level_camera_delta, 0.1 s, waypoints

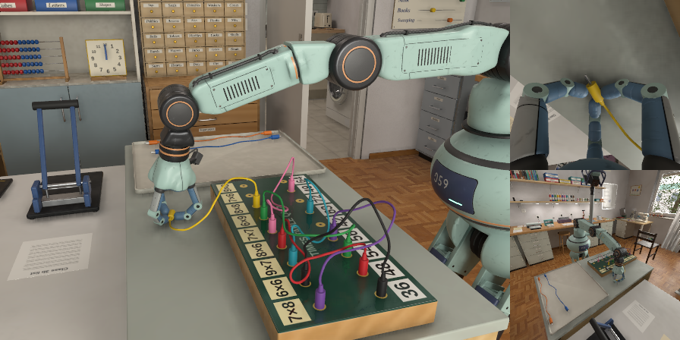R -184 435 817, -15 99 8, 56 15 -82, 18, tips 0 -19 133, 15 9 131, -12 7 133. Base. Camera 436, 0 37 93, 100 0 0

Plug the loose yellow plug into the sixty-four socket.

R500501500498500500483t500504498i497498499m502499497 B500500500
